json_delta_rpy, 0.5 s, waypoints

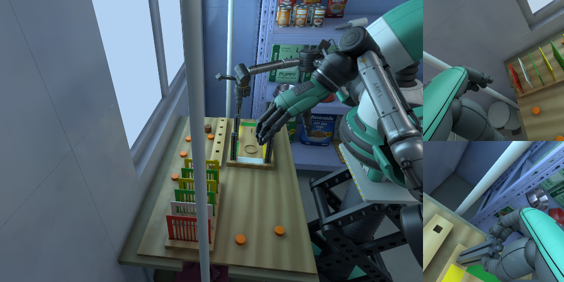R 463 -447 153, -3 2 -100, -1 -100 -1, 18, tips 15 29 124, 24 63 125, 6 62 126, -10 43 56, -22 42 51. L 349 199 418, 0 0 -100, -98 -18 0, 96, tips 15 12 123, 21 -106 124, 4 -106 125, -13 -107 122, -28 -104 102. Base. Camera 454 707 754, 11 -80 -59, -99 -12 -1

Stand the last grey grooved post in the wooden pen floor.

{"right": {"position": {"x": -0.4, "y": 0.3, "z": 1.0}, "grip": 0.24, "thumb": {"thumb_x": 0.1, "thumb_y": -2.6, "thumb_z": 0.6}, "index": {"index_x": 0.0, "index_y": 2.9, "index_z": 0.3}, "middle": {"middle_x": 0.2, "middle_y": 2.9, "middle_z": 0.5}, "ring": {"ring_x": -0.2, "ring_y": 0.3, "ring_z": -0.2}, "little": {"little_x": 0.7, "little_y": -0.9, "little_z": 0.6}}, "left": {"position": {"x": -0.3, "y": 0.3, "z": 0.2}}}
